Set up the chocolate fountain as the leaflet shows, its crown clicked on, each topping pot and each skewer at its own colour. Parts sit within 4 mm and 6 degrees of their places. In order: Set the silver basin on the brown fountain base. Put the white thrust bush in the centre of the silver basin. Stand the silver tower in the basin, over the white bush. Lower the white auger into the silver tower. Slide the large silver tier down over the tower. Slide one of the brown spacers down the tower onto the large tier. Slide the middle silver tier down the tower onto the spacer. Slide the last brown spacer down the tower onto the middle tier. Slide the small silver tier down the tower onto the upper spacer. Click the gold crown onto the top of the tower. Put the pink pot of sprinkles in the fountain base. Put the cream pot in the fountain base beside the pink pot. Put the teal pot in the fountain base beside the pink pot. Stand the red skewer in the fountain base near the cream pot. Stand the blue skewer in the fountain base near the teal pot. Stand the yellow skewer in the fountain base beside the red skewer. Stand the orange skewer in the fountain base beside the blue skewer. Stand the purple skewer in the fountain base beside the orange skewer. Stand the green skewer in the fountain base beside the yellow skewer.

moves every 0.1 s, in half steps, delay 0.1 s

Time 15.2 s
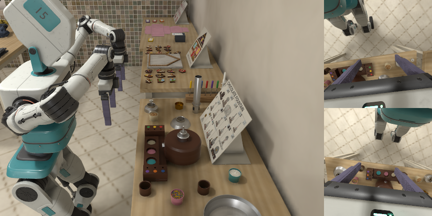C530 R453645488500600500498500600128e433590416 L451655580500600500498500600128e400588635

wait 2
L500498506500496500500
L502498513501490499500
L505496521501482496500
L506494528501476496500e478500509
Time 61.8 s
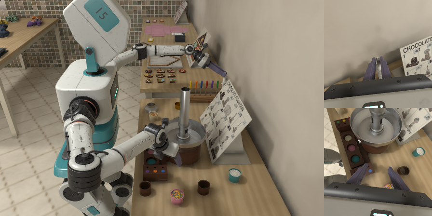C530 R516692470524587544588500452079e455621381 L604660626582550473469500405011e473628639

hold
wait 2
L500484500
L500468500
L500452500
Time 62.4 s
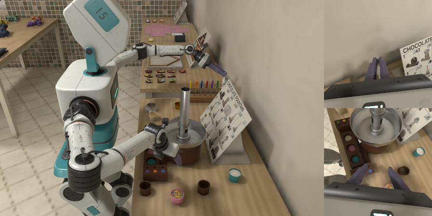C530 R516692470524587544588500452079e455621381 L604658626582550473469500405011e473627639

L497442497500502500500
L481432488500508500500
L465424476500512500500
L452420466500514500500
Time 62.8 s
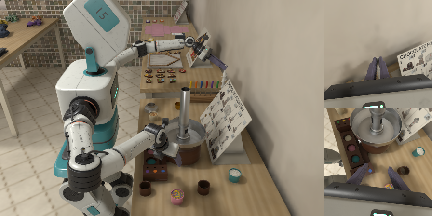C530 R516692470524587544588500452079e455621381 L601644624581550470466500406011e471622640

L448420456500516500500e471472514
L448424451500516500500e476472511
L449426446499518499500e482478508
L452428441499518499500
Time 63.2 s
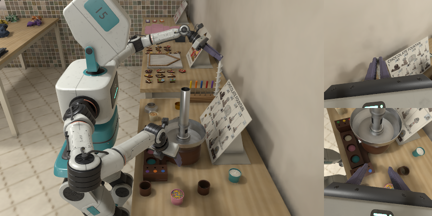C530 R516692470524587544588500452079e455621381 L589627614577550461455500411011e466616643

L454430435500516500500
L457434429500516500500
L460436423500518500500
L462440420500518500500
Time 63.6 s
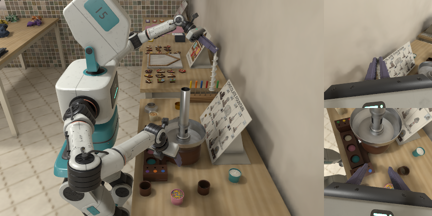C530 R516692470524587544588500452079e455621381 L579611599572550452444500417011e465612642

L465442418500516500500
L468446415500516500500
L469446413500518500500
L471446412497518500500e521466475
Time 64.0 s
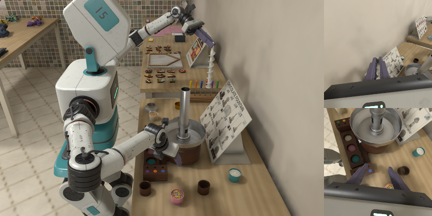C530 R516692470524587544588500452079e455621381 L571598581565550443434501425011e469606638

L472448413499516501500
L471448415500516500500
L468448415499516499500
L466446416499516499500
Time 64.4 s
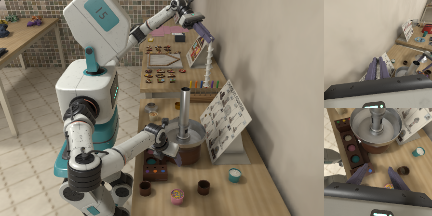C530 R516692470524587544588500452079e455621381 L564587561557551435425500434011e474599631

L464444416500516500500
L461444419500516500500
L457444421500518497500
L451448424499518499500e507462463
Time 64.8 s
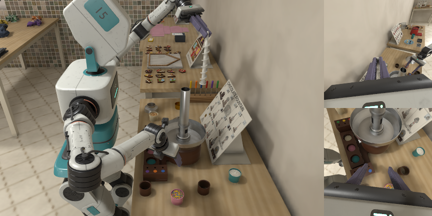C530 R516692470524587544588500452079e455621381 L555574543548550428417500444011e478591622

L445454424499516499500
L440464421499516499500
L438476420500516500500
L444492428500514500500
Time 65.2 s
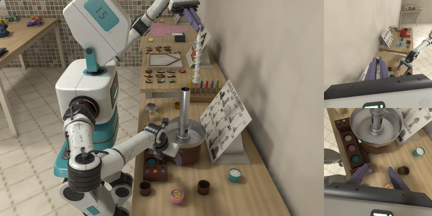C530 R516692470524587544588500452079e455621381 L543565525539550423411500455011e479584615

L453504442500512500500
L469504466500508500500
L487502485499504501500
hold
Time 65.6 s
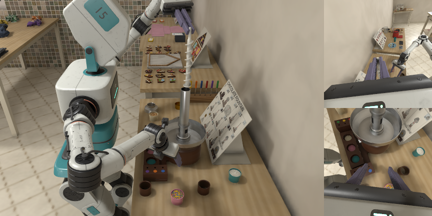C530 R516692470524587544588500452079e455621381 L534565515533550420408500462011e480583613

L500502500
hold
hold
hold
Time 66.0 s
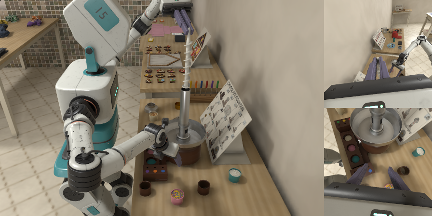C530 R516692470524587544588500452079e455621381 L533566514533550420407500462011e480583613

L500510503
L499518504
L499522501
L500524500
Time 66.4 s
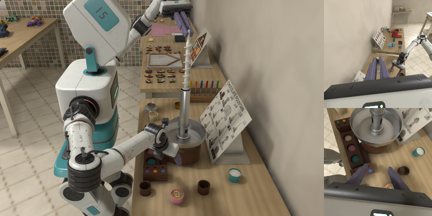C530 R516692470524587544588500452079e455621381 L533569515533550420407500462011e480585615

L500534500
L500544500
L499556501
L499564501
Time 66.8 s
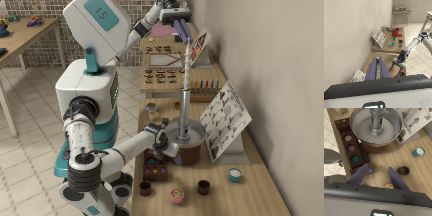C530 R516692470524587544588500452079e455621381 L533579515533550420408500462011e480590620

L500568500501502501500e495528526
L500568500
L500568500
L500570500
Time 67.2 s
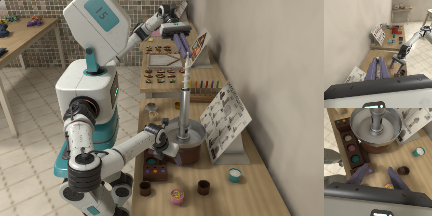C530 R516692470524587544588500452079e455621381 L533594515532550420407500463011e479597626

L500570500500500500500
L500568500
L499568501
L499564501
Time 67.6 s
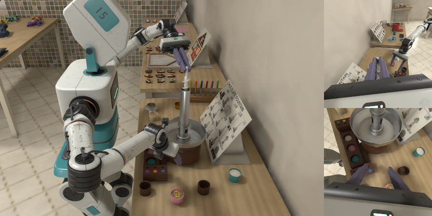C530 R516692470524587544588500452079e455621381 L533610515532550420407500462011e478604630

L500550500
L500538500e496508507
L500528500
L500522500
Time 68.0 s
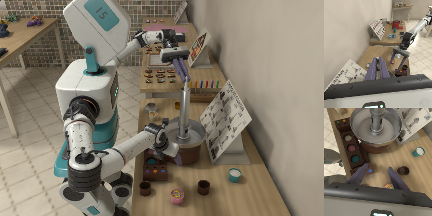C530 R516692470524587544588500452079e455621381 L533619515532550420407500463011e478607632

L500524500
L500526500
L500520500
L500510500
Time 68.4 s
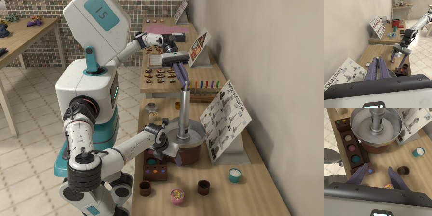C530 R516692470524587544588500452079e455621381 L533624515532550420407500463011e478609633

L500504500
hold
hold
R497498483501504499500 L499502501500500500519
R492496465504508498500
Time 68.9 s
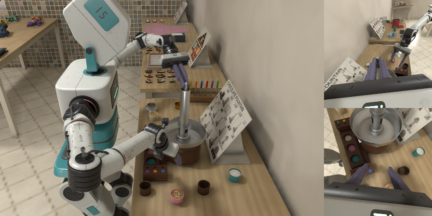C530 R516692470524587544587500451079e453622380 L533625515532550420407500463011e477610633

R484494438507512496500 L500502500
R478492416508516494500
R475488405511518494500
R472488402511518494500e356570513 L499496501
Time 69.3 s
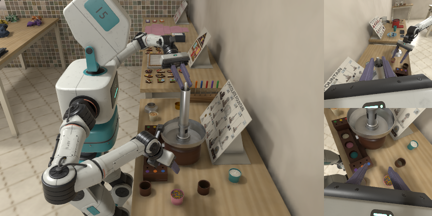C530 R512690454533583546582500442079e427633377 L533625515532550420407500463030e477610633

R472492399510518493500e368568529 L496486507
R474496399508518491500e384556539 L493474516
R479504397508520491500e406544544 L491464530
R483512396510520493500e425536542 L490462546501498501500
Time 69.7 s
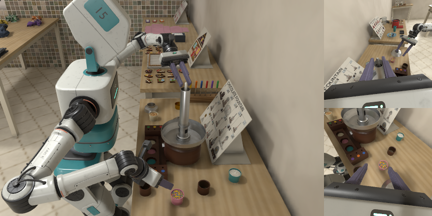C530 R506689432545576547572500431079e400647386 L532621517532550420407500463030e475609635

R488520396508518491500e446530537 L498494564506496503500
R493528397508518491500e460528531 L506534575509494503540
R497536401508520491500e472528526 L511558579509492503540
R502542408505520491500e486526520 L509564578507492504540
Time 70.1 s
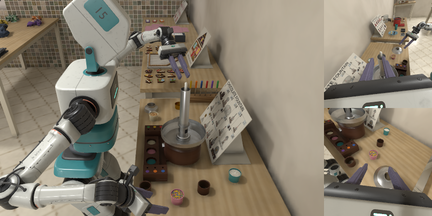C530 R503694409557569545562501421079e391653393 L532623532535554423409500459030e466614642

R518548437504516493500e503522508 L506566572507494504540
R530552471503510494500e516518498 L505574568509494505532
R532542495e521512492 L502580559509492505500
R527528509 L496584551507492504500
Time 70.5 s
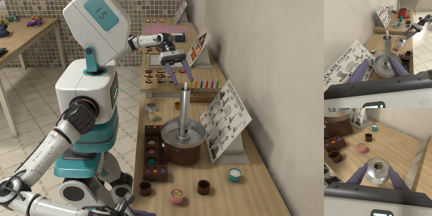C530 R507704398564564542554500416079e393658394 L534638548537559428411500454078e456620648

R514514508 L493584548507494504500
R504504504500502500500 L496580545507494504500
L498560537
L498540526504498501500
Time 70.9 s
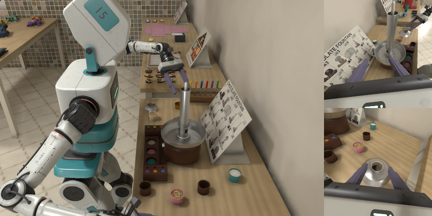C530 R510707399565564541553500415079e395658393 L533656558539563433414500450078e448625650

L499520513
L500506503
hold
hold
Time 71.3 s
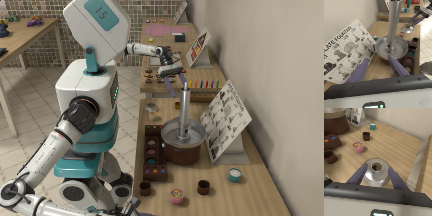C530 R510707399565564541553500415079e394658393 L533660561539565434414500449078e447626651

hold
R503508506
R509516511
R516518512
R519518512
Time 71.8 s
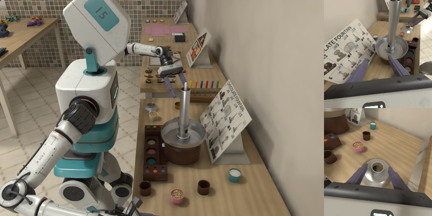C530 R512710401565564541553500415079e396658392 L533660561539565434414500449078e447626651

R517516511
R513514510
R507508504
hold
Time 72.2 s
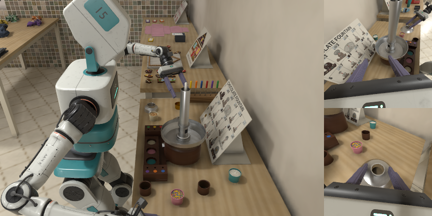C530 R515713403565564541553500415079e398658391 L533660561539565434414500449078e447626651

hold
R500498500500500500460
R500500500500500500460
R500500500500500500460
hold
R500500500500500500460
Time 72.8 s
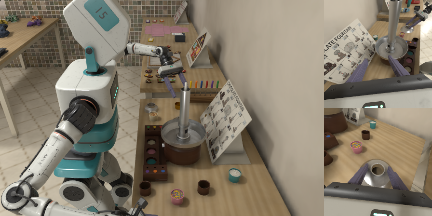C530 R515713403565564541553500415053e398658391 L533660561539565434414500449078e447626651

R500500500500500500460
R500500500500500500490
R500500500500500500490
R500500500500500500490
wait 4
R500484500
R500464503500498500500e499496499
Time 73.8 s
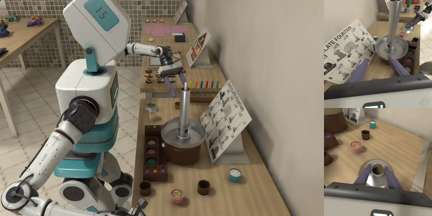C530 R515711403565564541553500415053e398658391 L533660561539565434414500449078e447626651

R502438521500492500500e501488493
R503418541500488500500e505480489
R503412555500486500500e510480487
R505416565501486499500e518484487
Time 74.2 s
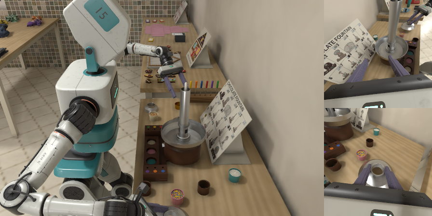C530 R515695411561565545560500420053e399654389 L533660561539564434414500449078e447626651

R505420571501486499500e524482484
R506420572501486499500e528482482
R505420573501486499500e538478481
R508420573501486499500e543472478
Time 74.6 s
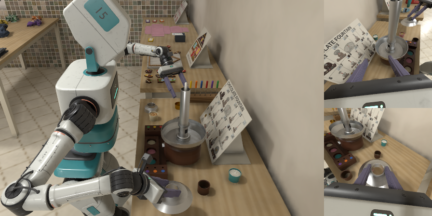C530 R517677427556565552568500426053e406649384 L533660561539565434414500449078e447626651

R508422573500486500500e550470476
R508420573500486500500e557470477
R508420571501486499500
R509418569501486499500
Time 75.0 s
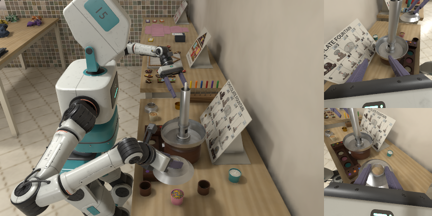C530 R519660443550565557575500434053e419642379 L533660561539565434414500449078e447626651

R508418568503486500500
R509416566501486499500
R510414565501488499500
R510414565501488499500
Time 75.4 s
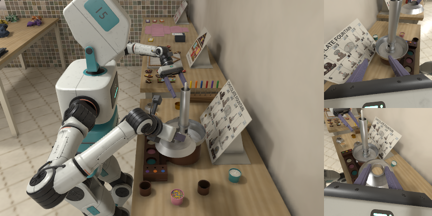C530 R521641458544565562582500442053e435628377 L533660561539565434414500449078e447626651

R510414562501488499500
R510414562501488499500
R512416563501488499500e557428524
R513418568501488499500e555424532
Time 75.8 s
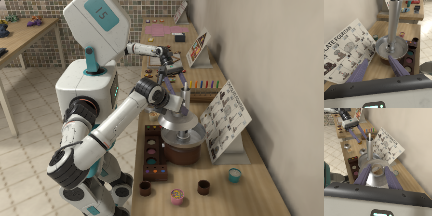C530 R523622472537565566587501450053e449612381 L533660561539565434414500449078e447626651

R515422572501488499500e556428539
R515432577501488499500e552432544
R515446586501488499500
R515460594501488499500
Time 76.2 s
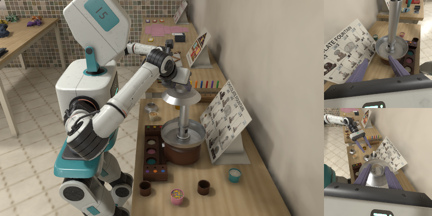C530 R527607489531565569591500459053e462596391 L533660561539565434414500449078e447626651

R517482601501488499500
R518500600501490499500
R518508589503492500500e545476554
R516512573503492500500e537482546
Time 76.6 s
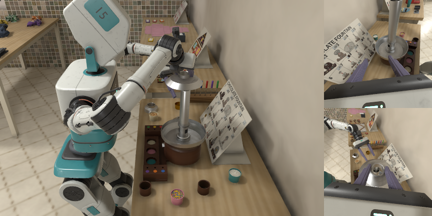C530 R531606511525565572594501467053e475588404 L533660561539565434414500449078e447626651

R511510544501494499500
R506506517
hold
hold
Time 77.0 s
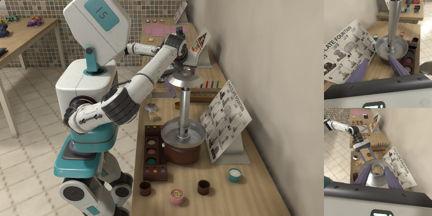C530 R532607517523564573595500469053e478587408 L533660561539565434414500449078e447626651

R500498500
hold
hold
R499500499
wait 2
R500514500
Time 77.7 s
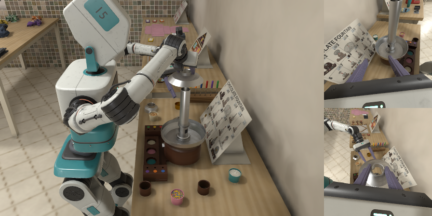C530 R532607518523564573595500469053e478587408 L533660561539565434414500449078e447626651

R501532499
R503548500
R503558500
R501550499
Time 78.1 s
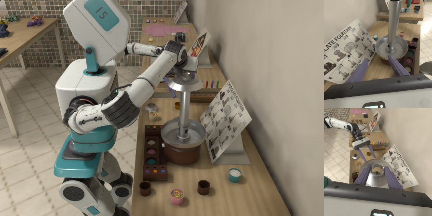C530 R533616518523564573595500469053e479591406 L533660561539565434414500449078e447626651

R500536500
R500526500
R499528499
R500540500
